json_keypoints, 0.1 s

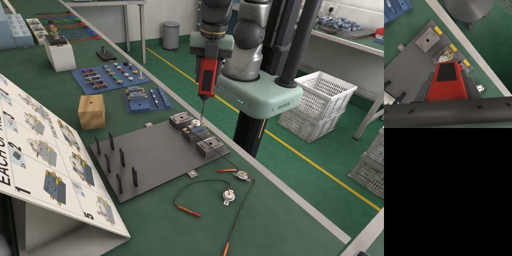R 352 150 210, 0 -1 -100, -80 60 -1, 42. Base. Camera 772 632 503, -50 -63 -60, -82 57 8
{"arm": {"points": [352.0, 151.0, 330.3, 377.2, 132.0, 210.5, 327.6, 168.9, 210.1]}, "base": [0.0, 0.0, 0.000]}

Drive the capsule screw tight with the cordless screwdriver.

{"arm": {"points": [351.8, 151.1, 332.8, 369.9, 140.9, 213.0, 334.9, 160.1, 212.7]}}
